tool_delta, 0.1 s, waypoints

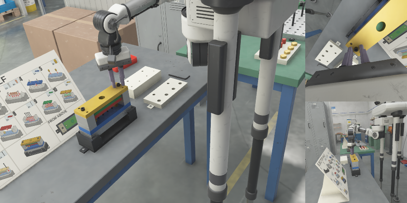R -177 538 934, 0 100 1, -94 0 -35, 21. Base. Camera 698, -6 56 83, 99 10 0

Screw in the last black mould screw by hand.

R500500499501500436500 B500500500
